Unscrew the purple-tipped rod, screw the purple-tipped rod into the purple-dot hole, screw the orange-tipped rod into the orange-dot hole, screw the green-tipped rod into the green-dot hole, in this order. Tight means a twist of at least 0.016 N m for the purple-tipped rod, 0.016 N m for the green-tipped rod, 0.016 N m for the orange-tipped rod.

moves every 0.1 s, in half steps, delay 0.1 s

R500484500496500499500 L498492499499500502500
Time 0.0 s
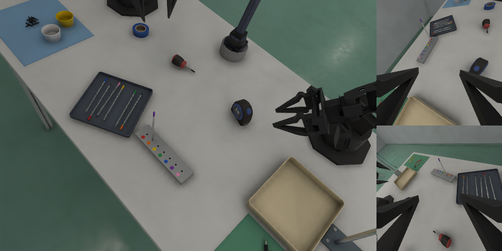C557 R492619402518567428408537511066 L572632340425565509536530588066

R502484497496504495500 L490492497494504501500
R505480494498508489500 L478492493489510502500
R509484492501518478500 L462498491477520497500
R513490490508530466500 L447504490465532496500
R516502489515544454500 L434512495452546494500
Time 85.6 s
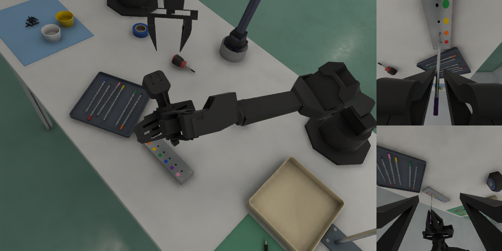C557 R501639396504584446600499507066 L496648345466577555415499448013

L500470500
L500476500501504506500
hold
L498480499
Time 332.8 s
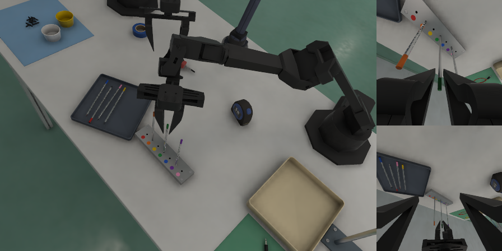C557 R500640396503586450600499503066 L506644332496587450600501494012

hold
hold
L498460496498514509487
L499444494499534512500
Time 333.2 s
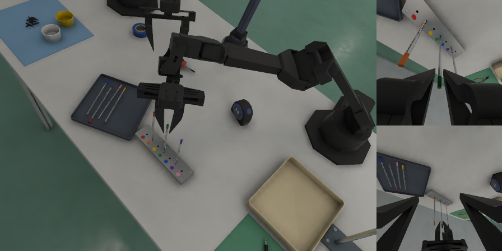C557 R500640396503586450600499503066 L506644332496587450600501494011

L498432496499566514500
L497428498499594514500
L494428501498614516500
L494428501495624516500
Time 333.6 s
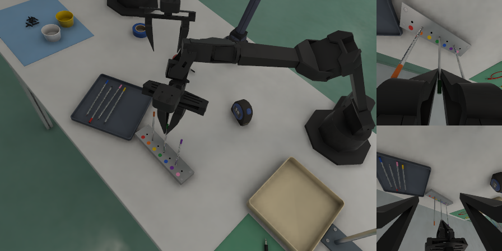C557 R500640396503586450600499503066 L505645332477588457588499452004

L495430504497626518500
L496432502497624518500
L495446504498620516500
L493460502499616512500
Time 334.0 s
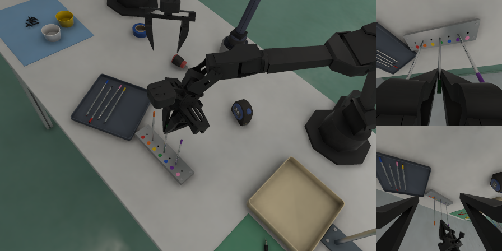C557 R500640396503586450600499503066 L504645333455588483535500406004

L495464504499616512500
L496464502502618511500
L496464505503620510500
L498464503503622510500
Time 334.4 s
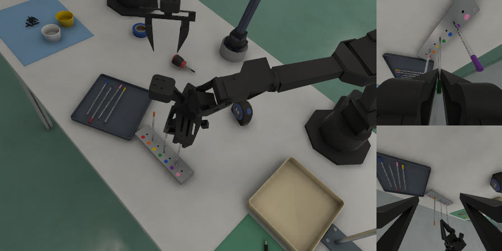C557 R500640396503586450600499503066 L504646335454587515469500405004

L499464504503622510500
L499462504503620510500
L503462502502600507500
L504464501501576508500
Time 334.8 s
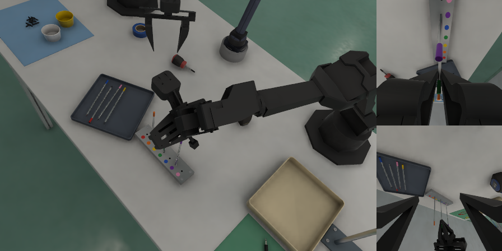C557 R500640396503586450600499503066 L505646335470587539421500439004

L503464500501546508500
L501464498501524508500
hold
hold
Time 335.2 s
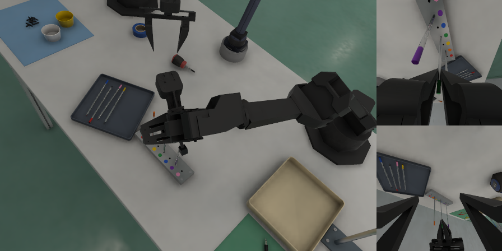C557 R500640396503586450600499503066 L505646336481586547408500462004

L500426503498488513510
L501396506497472518509
L496384505496440519500
L494390501496412519500
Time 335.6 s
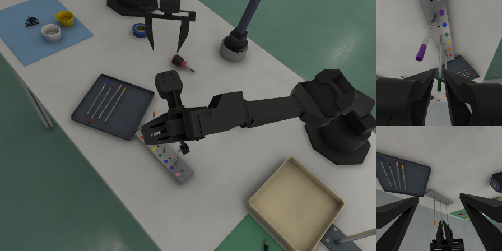C557 R500640396503586450600499503066 L505642336474586544413500450013

L494424498498386516500
L496452495502372511500
L499468494503368510500
L498474496503372510500
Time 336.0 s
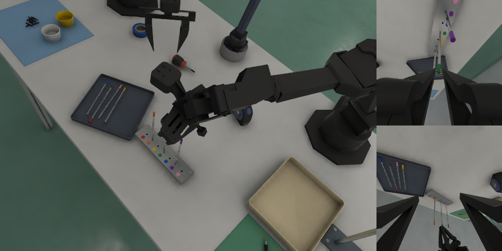C557 R500640396503586450600499503066 L504640335453586519463501407013

L500474497502380511500
L498476499500386510500
L497488498498388506500
L495500494497386500500
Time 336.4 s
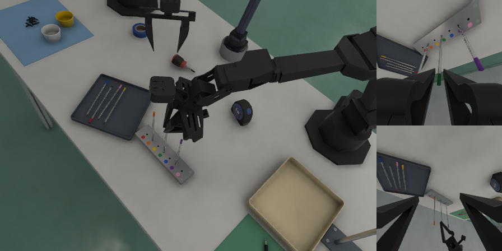C557 R500640396503586450600499503066 L504643334451587491523503403013

L496510492495380496500
L498518489495374494500
L502506491492370497500
L505488494492376501500
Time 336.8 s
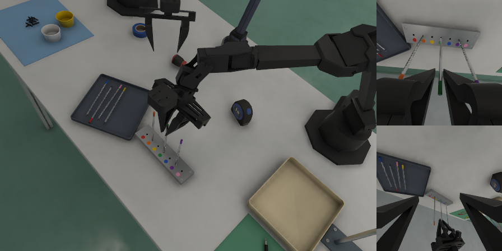C557 R500640396503586450600499503066 L504647332474588460584501446013

L505466496494398505500
L507452498496424509500
L506454499497456508500
hold
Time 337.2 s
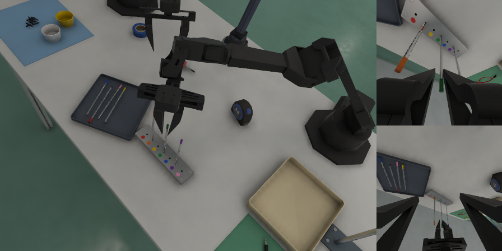C557 R500640396503586450600499503066 L505644332493587451599501489013

hold
L499480502499496504500
hold
hold
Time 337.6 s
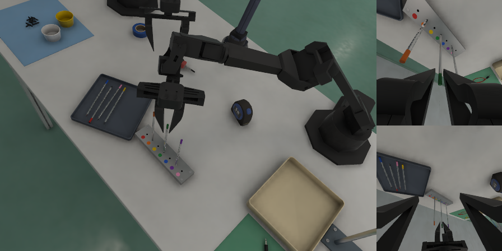C557 R500640396503586450600499503066 L506643332496587450600502495013

L498466499500516507487
L498452496499538512500
L497442498499572512500
L493428500500598517500
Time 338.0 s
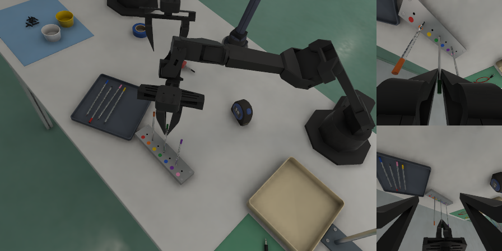C557 R500640396503586450600499503066 L506646332490587452598499478004

L493428502498616516500
L494430505497622518500
L494430505496624519500
L496432505496622519500
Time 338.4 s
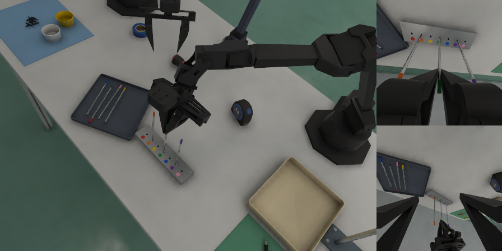C557 R500640396503586450600499503066 L504646333463588469564500423004

L495446504498618516500
L493458502499616512500
L493462502500616510500
L496462502502618511500
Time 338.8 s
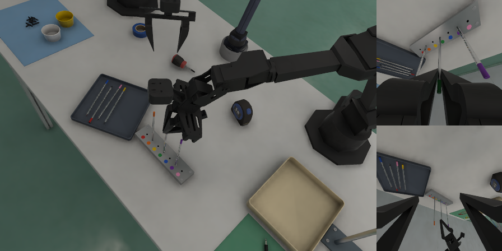C557 R500640396503586450600499503066 L504646334451587499501499400004

L495462504503620510500
L496462505503622510500
L499460504503622510500
L499460504503618510500
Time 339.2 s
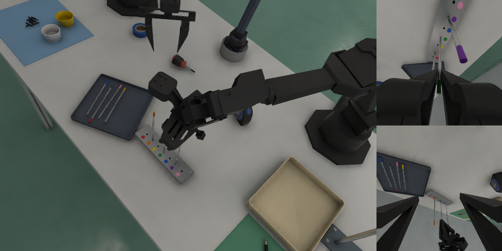C557 R500640396503586450600499503066 L505646335462587531437500422003

L502462501503598510500
L503462500503574510500
L501462498503544510500
L501462498501522508500
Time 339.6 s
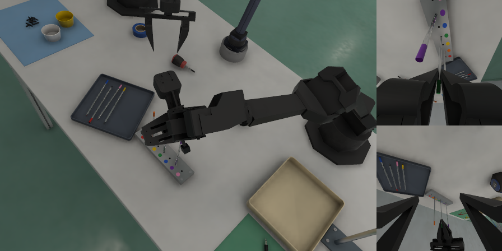C557 R500640396503586450600499503066 L505646336480586546409501459004

L500462497
hold
L500458497500498510510
L500430500496488515509
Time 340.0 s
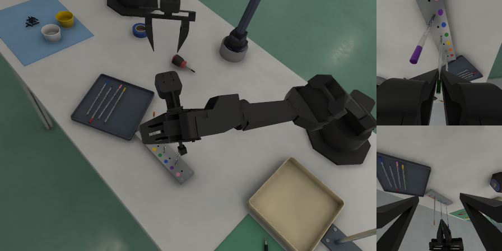C557 R500640396503586450600499503066 L505646336482586547408501462004

L502400504494472518500
L499382504493442522500
L498390503494412521500
L496424499498388516500
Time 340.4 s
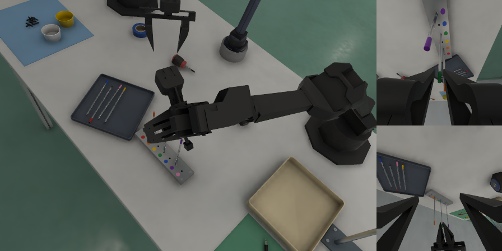C557 R500640396503586450600499503066 L505640336468586540420498440013

L498454496502372511500
L500468493503370510500
L500472493503372510500
L498470493503380510500
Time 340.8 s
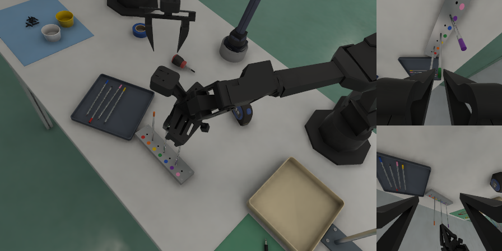C557 R500640396503586450600499503066 L505641334451586511480501402013

L495472496501386508500
L492488497498386506500
L492502497497384500500
L494514495494378498500
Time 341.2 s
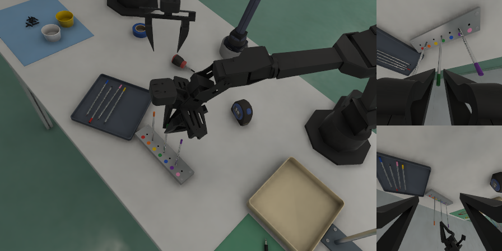C557 R500640396503586450600499503066 L504643333454587480545504411013

L496522492495374494500
L502508491492372497500
L506488492492376501500
L508468496494398505500
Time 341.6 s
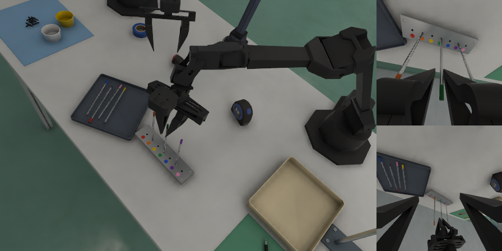C557 R500640396503586450600499503066 L504648332477588458589501454013

L508452499494424508500
L506454499497456508500
hold
hold
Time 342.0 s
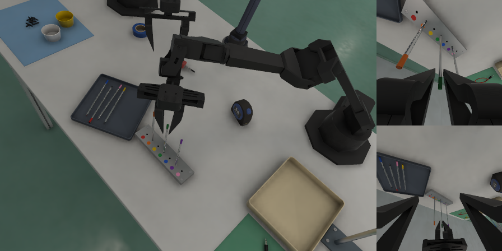C557 R500640396503586450600499503066 L506644332495587450600502493013

hold
L498462499500514507487
L498446499500536510500
L496436499500570513500
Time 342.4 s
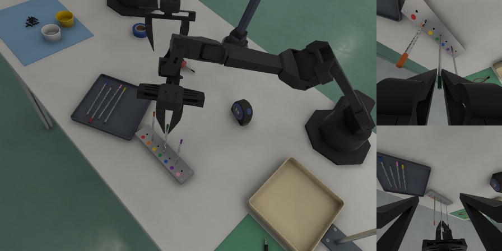C557 R500640396503586450600499503066 L506645332494587450599500488004

L494430501499598514500
L493432502498616516500
L495432504497624518500
L496432505497624518500
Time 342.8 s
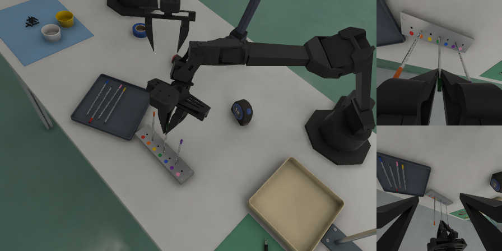C557 R500640396503586450600499503066 L505645332469588463576500435004

L496436505497622518500
L495448504498618516500
L494462501499616512500
L496464502500616510500
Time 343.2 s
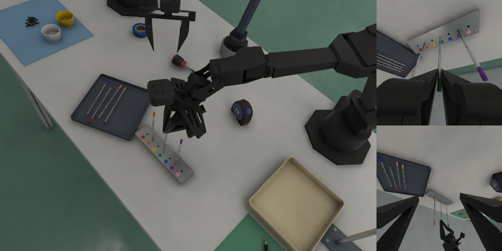C557 R500640396503586450600499503066 L504645334452587492517500401003

L497466500501618508500
L499466502503620510500
L500464503504622508500
L500464503504622508500
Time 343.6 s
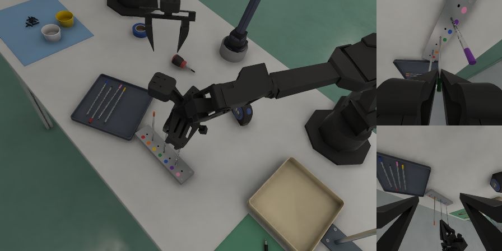C557 R500640396503586450600499503066 L504645335455587520459500409003

L502464501504618508500
L503464500503598510500
L504464498501574508500
L504466495501544508500
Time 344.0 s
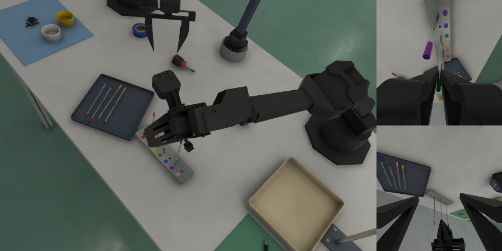C557 R500640396503586450600499503066 L505645336476587544414501450004

hold
hold
L501428498498490513510
L499398502494472518509
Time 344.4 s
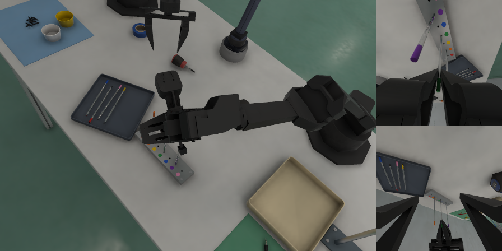C557 R500640396503586450600499503066 L505645336482586548408502462009

L496386502494440521500
L496390502494412521500
L496422499498388516500
L499452494502372511500
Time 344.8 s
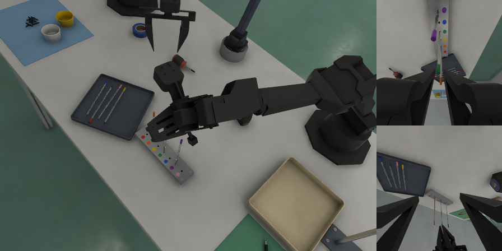C557 R500640396503586450600499503066 L504638335465586538425499434013

L500470493503368510500
L502476494503372510500
L502474497502380511500
L502474497500386510500
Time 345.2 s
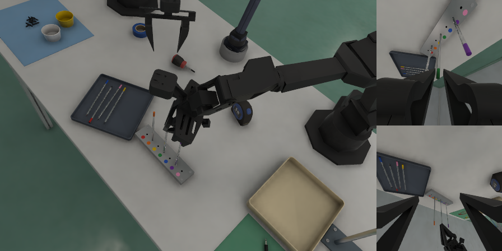C557 R500640396503586450600499503066 L504642334450587503498502400013

L500488497499386504500
L498502496497384500500
L496510495495378496500
L496520492494374495500
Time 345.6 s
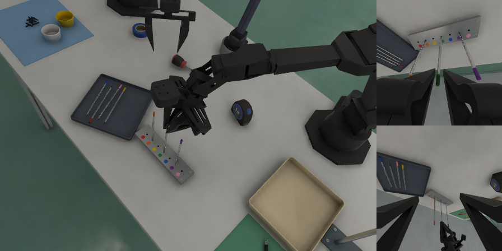C557 R500640396503586450600499503066 L505645333460588474560504420013

L500506493492372497500
L502488494492376501500
L505466496494398505500
L507452500495424506500
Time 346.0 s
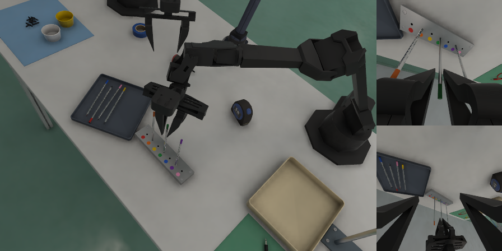C557 R500640396503586450600499503066 L505647332484587454595501469013

L506452502497454508500
hold
hold
hold
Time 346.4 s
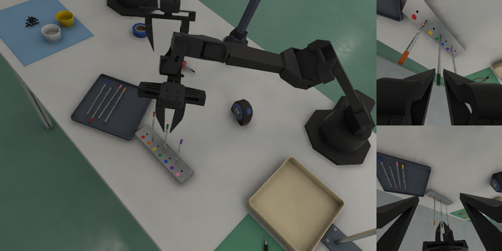C557 R500640396503586450600499503066 L506643332496587450600502494013

L498464496500516507487
L496450495500536510500
L496440495499570512500
L495436496499596514500
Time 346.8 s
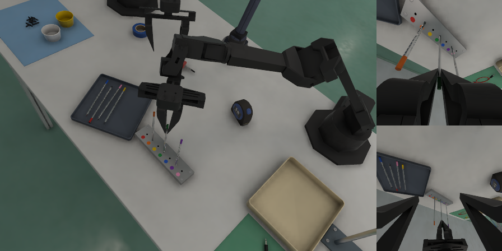C557 R500640396503586450600499503066 L506644332492587451599500484004

L494436498496616515500
L496438499495624516500
L496438499495624516500
L496440502495622516500
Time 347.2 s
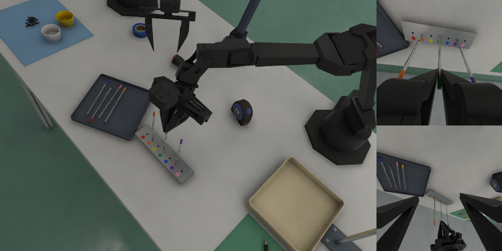C557 R500640396503586450600499503066 L505644333462587469563500423004

L493456500498618513500
L491470498500616510500
L493472500500616510500
L494472501503616510500
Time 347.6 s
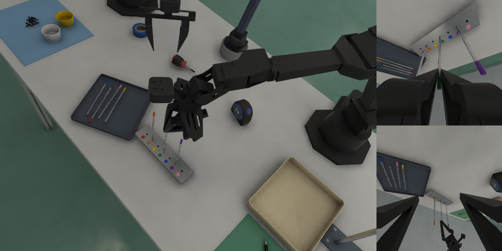C557 R500640396503586450600499503066 L504644334451587499501500400004

L494472501503620510500
L496470502504622508500
L498470503502622507500
L499470504501618508500
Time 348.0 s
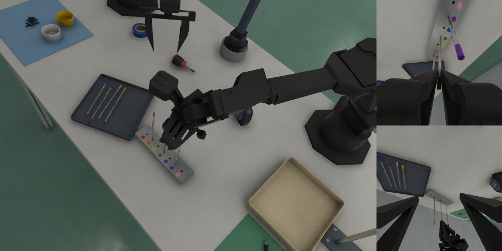C557 R500640396503586450600499503066 L505645335462587531437501422003

L502470501503598510500
L503470500503574510500
L501470498501544508500
hold
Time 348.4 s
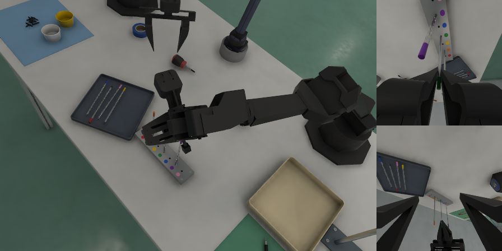C557 R500640396503586450600499503066 L505645336479586546410501456004

hold
L498434499498492513510
L498404499495474516509
L496394499496442519500
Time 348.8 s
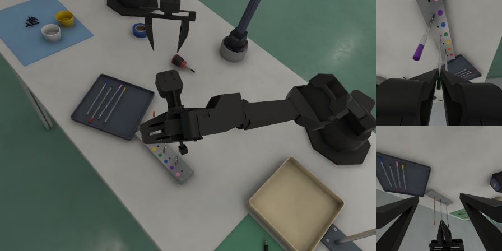C557 R500640396503586450600499503066 L505644336479586546409501458012

L496396499496412519500
L496422499498386516500
L498452499502372511500
L501468496503368510500
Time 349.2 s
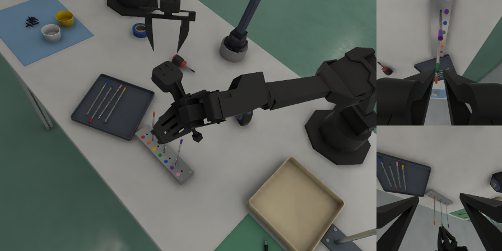C557 R500640396503586450600499503066 L504638335459586531438499422013

L501474496503372510500
L501474496502380511500
L500476497500386510500
L496490495498388506500
